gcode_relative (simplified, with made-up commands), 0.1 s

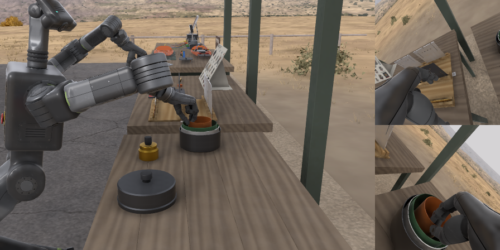R 559 -119 108, 28 -2 -96, 96 1 28, 0, tips 15 39 124, 23 54 125, 8 53 126, -10 43 56, -22 42 51. L 475 211 250, 0 -1 -100, -100 1 0, 96, tips 15 11 123, 23 -103 125, 6 -105 125, -10 -40 66, -21 -39 60. Camera -15 -1311 511, 41 86 -30, 90 -43 -1

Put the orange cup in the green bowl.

T1 G91 G1 X0.0 Y0.0 Z0.0 A0.0 B0.0 C0.0 S0.6
T1 M100 (thumb) 0.9 -1.4 0.2
T1 M100 (index) -0.1 2.1 0.1
T1 M100 (middle) -0.2 2.0 0.2
T2 G91 G1 X-4.8 Y-19.2 Z-6.3 A-0.3 B-0.2 C-1.6 S77.6
T2 M100 (thumb) 0.0 -1.2 0.4
T2 M100 (index) 0.9 2.5 -0.4
T2 M100 (middle) 0.0 2.3 0.0
